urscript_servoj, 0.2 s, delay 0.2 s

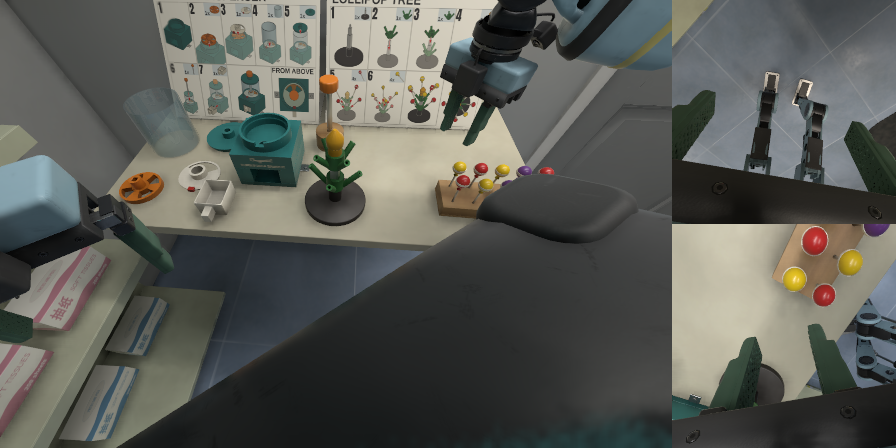R joints 152 83 -112 117 101 -100 122, 388 -432 175, -1 1 -100, -100 -4 1, 41. L joints 147 33 -98 122 -62 85 -94, 363 104 221, 0 0 -100, 0 -100 0, 110. Torso joints 418. Base. Camera 169 -39 455, 48 -31 -82, -54 -84 0
servoj([2.6460, 1.4446, -1.9573, 2.0389, 1.7619, -1.7500, 2.1276]) # right
rq_move(161) # right
servoj([2.5674, 0.5768, -1.7063, 2.1261, -1.0874, 1.4805, -1.6451]) # left
rq_move(0) # left
set_torso([0.418])
set_base([0.000, 0.000, 0.0000])

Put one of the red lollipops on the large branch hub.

servoj([2.6080, 1.6663, -1.9357, 2.0587, 1.6395, -1.8034, 1.8985]) # right
servoj([2.5667, 0.5768, -1.7071, 2.1254, -1.0879, 1.4810, -1.6460]) # left
set_base([0.000, 0.000, -0.0001])
